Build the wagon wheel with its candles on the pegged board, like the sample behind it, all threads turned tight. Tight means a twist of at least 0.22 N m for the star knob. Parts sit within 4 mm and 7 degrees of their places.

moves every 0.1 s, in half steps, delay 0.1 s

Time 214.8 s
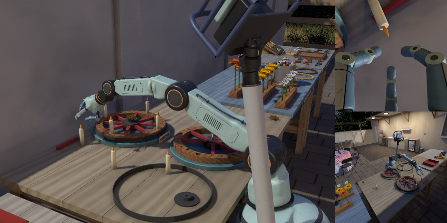C520 R399654649433565536427434483040t500472647i524514646m476514646e514603580

R502514500
hold
hold
R496512494495500490500
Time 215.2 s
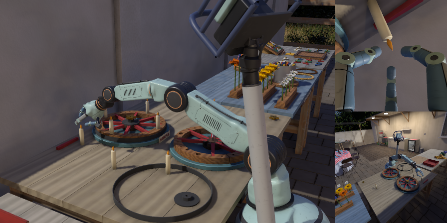C520 R399657649433565536427434483040t500472647i524514646m476514646e514603580

R495522488489500479500
R495526488489500479500
R498524492493500484500
R500528498496500492500
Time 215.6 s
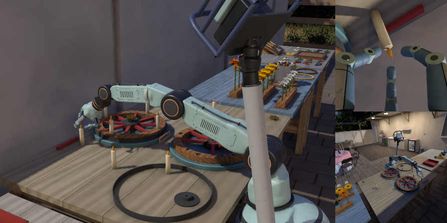C520 R399661647441575531419442487040t500472647i524514646m476514646e509617582

R500532500
R500528500
R500524500
R500514500
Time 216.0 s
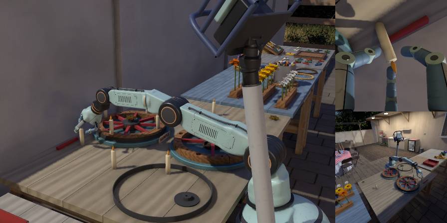C520 R399668647443576531418444487040t500472647i524514646m476514646e509619582

hold
hold
hold
Rt500505500i496498500m504498500
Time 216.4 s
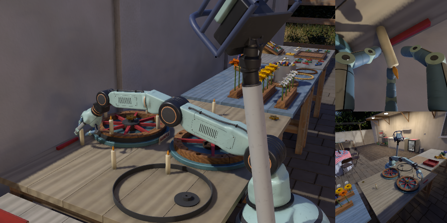C520 R399669647443576531418444487040t500472647i524514646m476514646e509618582

hold
Rt500505500i496498500m504498500
Rt500505500i496498500m504498500
Rt500505500i496498500m504498500
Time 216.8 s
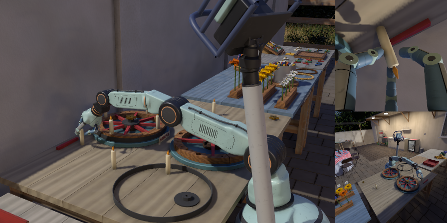C520 R399669647443576531418444487030t500478647i520512646m480512646e509618582

Rt500505500i496498500m504498500
Rt500505500i496497500m504497500
Rt500505500i496497500m504497500
Rt500501500i500499500m500499500
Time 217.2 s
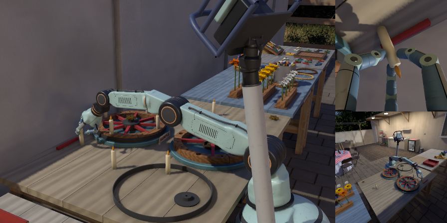C520 R399669647443576531418444487021t500483647i516510647m483510647e509618582

Rt500503498i495497497m504498497
Rt500506496i491495495m509496495
Rt500509496i489493494m511494495
R500498498t500507497m510495496
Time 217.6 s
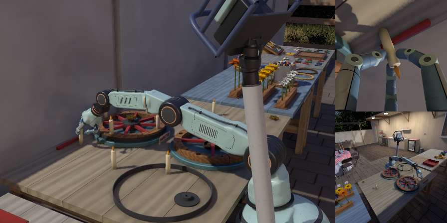C520 R399669647443576531418444487017t500485646i516509646m485508645e509618582

R497480486500494500500m509496496
R492464466498488500500i489495494
R487466433498478498500i488495494
R485474403498468496500m508497496
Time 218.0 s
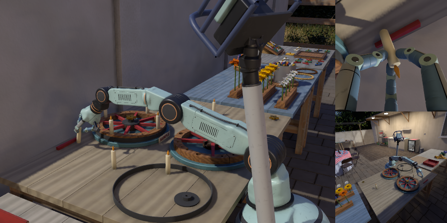C520 R397663639441577525419445480017t500485646i516508646m485508645e509612579

R490484385496464498500
R496492382496464498500
R504494382498464500500
R512494382498466500500
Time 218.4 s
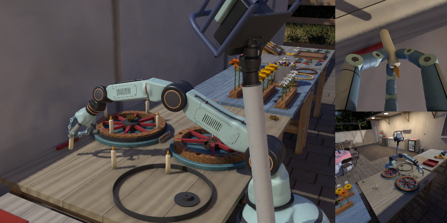C520 R396661613438578507427445460017t500485646i515509646m485508645e512596571

R522494383498466500500
R530496385500468502500
R538500390500470502500
R541506398500474502500m509498497
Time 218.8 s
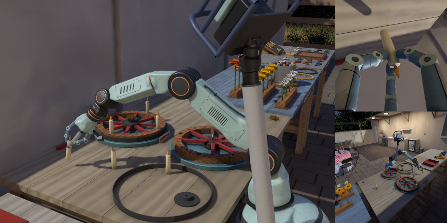C520 R402660588436577493439444444017t500485646i515509646m485508645e519582563

R534522424500480500500
R522534455502488500500
R511526481
R504510494500496498500
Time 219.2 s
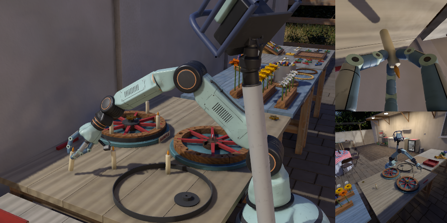C520 R408665576437576488445444438017t500485646i515509646m485509646e521578559

R500500500498498498500
hold
hold
R492496500501500490500
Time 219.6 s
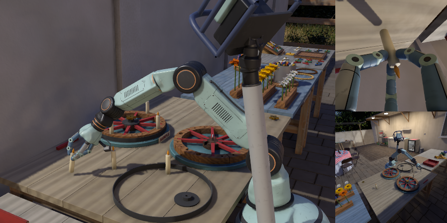C520 R408665576437577486445444437017t500485646i515509646m485509646e521578560

R484494499501498482500
R484502499503498482500
R490510501503500484500
hold
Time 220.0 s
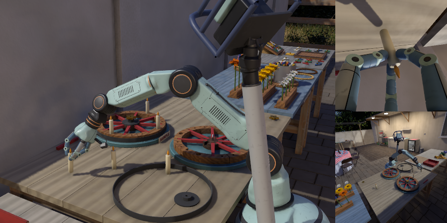C520 R405666576448584487439453436017t500485646i515509646m485509646e516583559

hold
hold
hold
R500504498
R500506498500502500500
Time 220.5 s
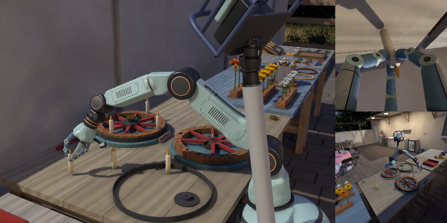C520 R405666576448585487439453436017t500485646i515509646m485509646e516584559

R500506498
R500506500
R500508500
R500510500
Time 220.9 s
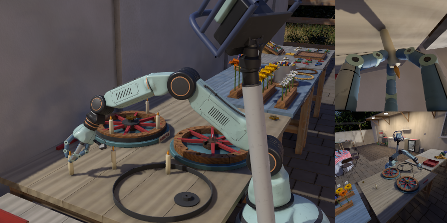C520 R405668576448585488438453437017t500485646i515509646m485509646e516584559

hold
Rt500505498i488495494m510498496
hold
hold
Rt500502499i494497497m505499498
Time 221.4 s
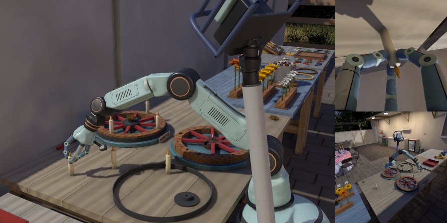C520 R405669576448585488438453437018t500485646i516509646m485509646e515584559

Rt500500499i500499500m500499500
Rt500498500i502501500m498501500
R500496500t500496500i503502500m496502500
R500474500t500488501i509505500m491506500
R498448502498502500500t500476501i520512500m480512500
R490436505486512503500t500471501i528516500m472516500
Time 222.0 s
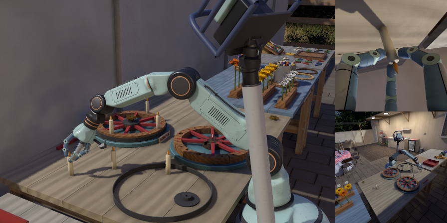C520 R405663576448585488438453437039t500473647i524514646m476514646e517583559

R481442509474526505500t500463500i532519500m467519500
R471458517462538508500t500461500i534520500m466520500
R465476522453544510500t500470500i524514500m476514500
R462490530451546511500t500481499i516509499m483509499
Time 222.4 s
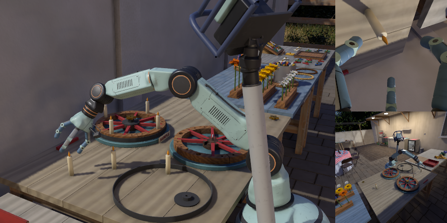C520 R399654579440578480428437470129t500428648i563536648m438536647e516584562

R462494534451546513500t500492499i507504499
R466498540451546513500t500496500
R468498544449546511500t500498500
R469502550449546511500
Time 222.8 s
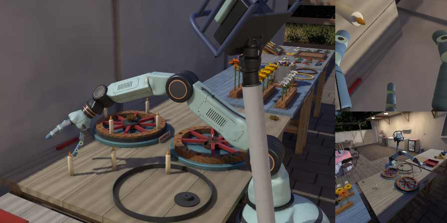C520 R391652587427564477432430521142t500419647i570540646m430540646e514590567

R471500555449544513500
R475500561449542515500
R476502567449542515500
R480500571449542515500
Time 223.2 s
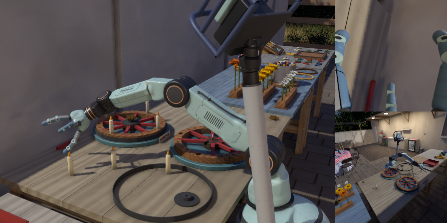C520 R385652600414548482453441565142t500418647i570541646m430540646e513597573

R484500575449542515500
R490500580447542517500
R494500584447540519500
R499502588447540519500
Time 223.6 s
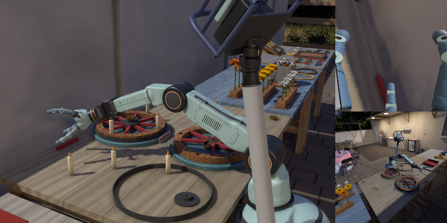C520 R382652618406533494483470594142t500418647i570541646m430540646e512604579

R503502590449538521500
R509502591449536521500
R514506585453534522500
R513522565465526516500
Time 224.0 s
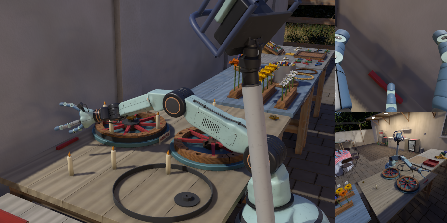C520 R384652637402519510512508599142t500418647i570541646m430540646e513611584

R506534536481514509500
R501526516492506504500
R500510504498502502500
R500500500
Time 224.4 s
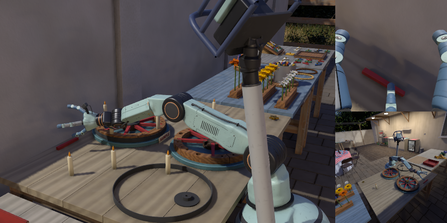C520 R385657643402516515518518597142t500418647i570541646m430540646e512615586

hold
R496500500
R476510497
R454520496502500500500
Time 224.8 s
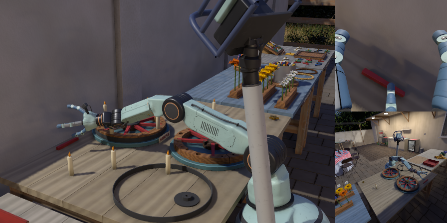C520 R383658642402516515518517597142t500418647i570541646m430540646e511618586

R454528496
R466526496
R482518497
R494510500
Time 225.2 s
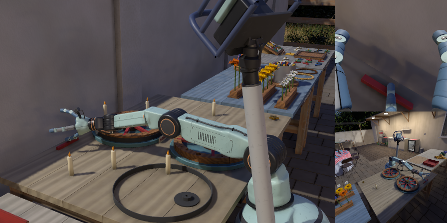C520 R375663641402516515518517597142t500418647i570541646m430540646e508634585

hold
hold
hold
R500502500
R500506500
